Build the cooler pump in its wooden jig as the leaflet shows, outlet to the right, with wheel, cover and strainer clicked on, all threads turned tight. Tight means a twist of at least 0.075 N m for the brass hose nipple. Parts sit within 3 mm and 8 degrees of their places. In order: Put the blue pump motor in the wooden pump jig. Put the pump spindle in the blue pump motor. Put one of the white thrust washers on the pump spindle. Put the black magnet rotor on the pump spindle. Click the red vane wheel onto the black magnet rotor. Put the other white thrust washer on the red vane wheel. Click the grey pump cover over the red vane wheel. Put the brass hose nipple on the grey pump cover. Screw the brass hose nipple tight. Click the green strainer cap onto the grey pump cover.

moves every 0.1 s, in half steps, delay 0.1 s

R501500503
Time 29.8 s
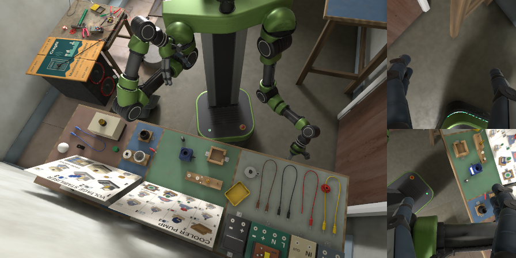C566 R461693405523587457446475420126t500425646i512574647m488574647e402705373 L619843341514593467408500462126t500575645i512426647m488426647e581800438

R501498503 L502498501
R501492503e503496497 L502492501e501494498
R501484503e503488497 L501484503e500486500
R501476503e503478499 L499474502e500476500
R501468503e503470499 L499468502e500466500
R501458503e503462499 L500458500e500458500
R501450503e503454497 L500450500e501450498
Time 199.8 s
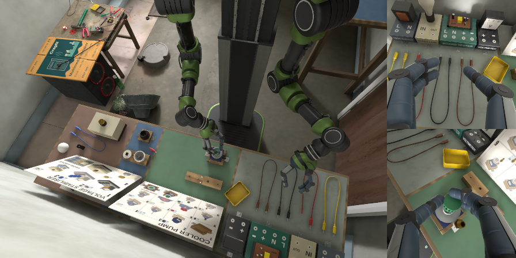C566 R500747332531568434423477440015t500480645i512505645m488521646e474707445 L573730286478571433405500531039t500529646i512472647m488472646e574709398

R499516506
R501514503i500500501
R499514502
hold
hold
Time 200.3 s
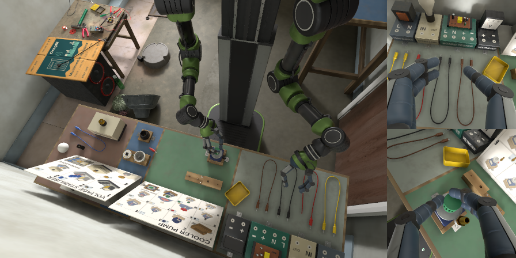C566 R499750333531566431424474441015t500480645i512505646m488521646e474706447 L573730286478571433405500531039t500529646i512472647m488472646e574709398

hold
hold
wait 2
R501502503t500510497i500496498m500489496
R501506503t500517494i500491496m500483494
R501510503t500519492i500489495m500481493
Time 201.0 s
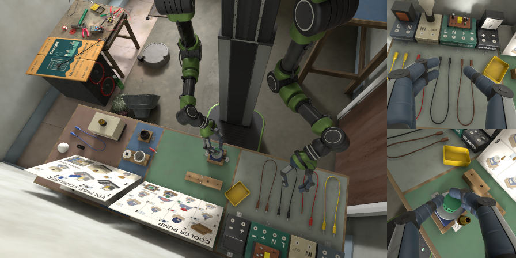C566 R499751333531566431424474441014t500481645i512504646m488520646e474706447 L573730286478571433405500531039t500529646i512472647m488472646e574709398

R499512502t500519492m500480493
R499514502m500480492
R499516502t500520491i500489494m500477491
R499518502t500523489i500487493m500475489
R498520504t500525488i500485492m500472488
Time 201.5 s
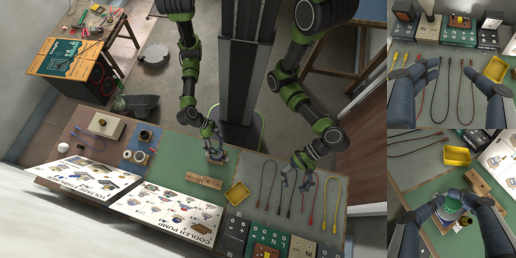C566 R500753333531565431424474441012t500483644i512503645m488521646e474706447 L573730286478571433405500531039t500529646i512472647m488472646e574709398

hold
Rt500526487i500482490m500475491
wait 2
R497514501
R497510501
R497506501
R497502501
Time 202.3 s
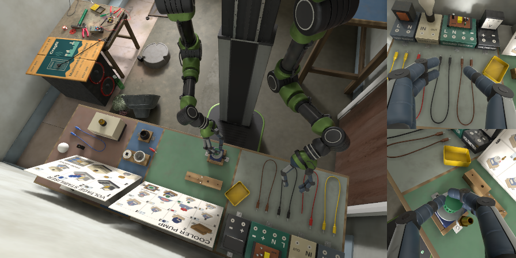C566 R500753333531565430424473441011t500483644i512503645m488521647e474706447 L573730286478571433405500531039t500529646i512472647m488472646e574709398

R497496501
R497490501
R497490501
R499490502t500523489i500487493m500476491
Rt500524488m500474489
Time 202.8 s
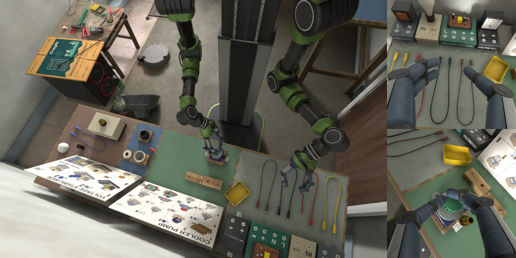C566 R499752333531566432424474441010t500484644i512500644m488522647e474706447 L573730286478571433405500531039t500529646i512472647m488472646e574709398

R501492503t500525487i500487492m500473489
hold
hold
hold
hold
R499500502
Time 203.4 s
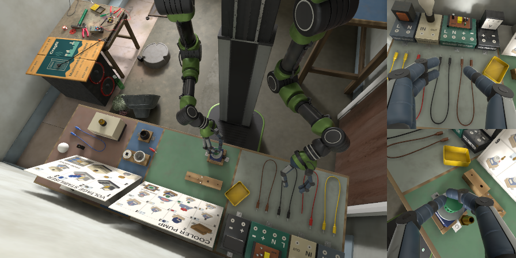C566 R499751333531566431424474441010t500484643i512500644m488522647e474706447 L573730286478571433405500531039t500529646i512472647m488472646e574709398

R501502503
R501504503
R500504504t500519491i500490494m500479492
R498504504t500507497i500497498m500492498
Rt500499500i500501500m500501500
Rt500498500i500502500m500502500
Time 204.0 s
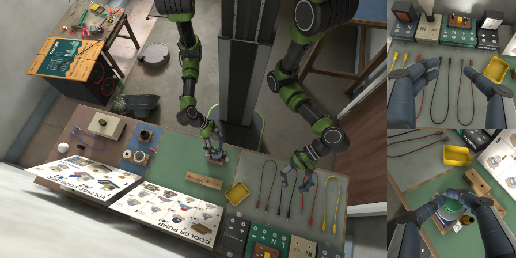C566 R499752333531566431424474441010t500484644i512500644m488523647e474706447 L573730286478571433405500531039t500529646i512472647m488472646e574709398

R499500502t500497500i500504500m500503500
Rt500496500i500505501m500504500
Rt500489501i500523502m500508499
Rt500491501i500529502m500505499
Rt500495501i500521501m500500499
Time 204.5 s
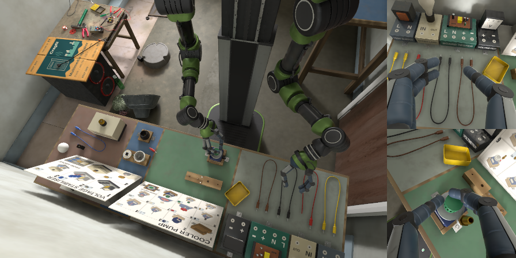C566 R499752333531566431424474441022t500478644i512507645m488528647e474706447 L573730286478571433405500531039t500529646i512472647m488472646e574709398

Rt500499501i500509501m500497500
R501496503
R501480503
R500460504
R493438515
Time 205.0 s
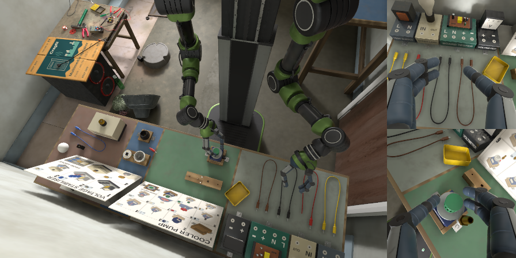C566 R499752333531566431424474441038t500472645i512527647m488528647e474706447 L573730286478571433405500531039t500529646i512472647m488472646e574709398

R486422531t500496500i500504500m500504500
R473418558t500494500i500506500m500506500
R465422581t500494500m500505500
R459428594
R459434595
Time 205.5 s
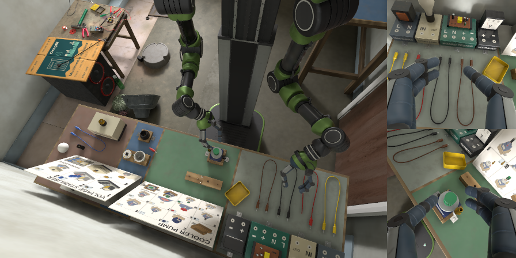C566 R496738340531566432424474441047t500468645i512531647m488532647e476704453 L573730286478571433405500531039t500529646i512472647m488472646e574709398

R464444583
R472456566
R483474543
hold
hold
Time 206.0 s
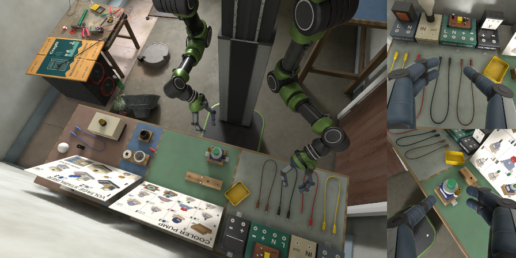C566 R490728355531566431424474441049t500466645i512533647m488533647e487699463 L573730286478571433405500531039t500529646i512472647m488472646e574709398

hold
R499498502
hold
hold
hold
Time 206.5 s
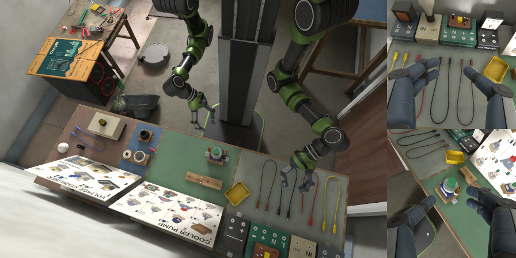C566 R489727356531566431424474441049t500466645i512533647m488533647e488698464 L573730286478571433405500531039t500529646i512472647m488472646e574709398

hold
hold
hold
hold
hold
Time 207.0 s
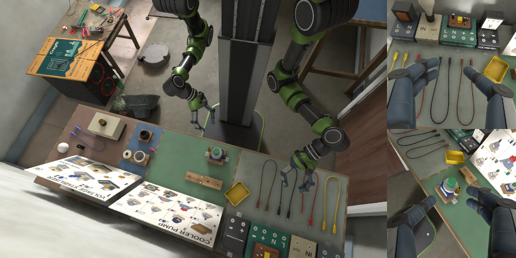C566 R489727356531566431424474441049t500466645i512533647m488533647e488698464 L573730286478571433405500531039t500529646i512472647m488472646e574709398

done
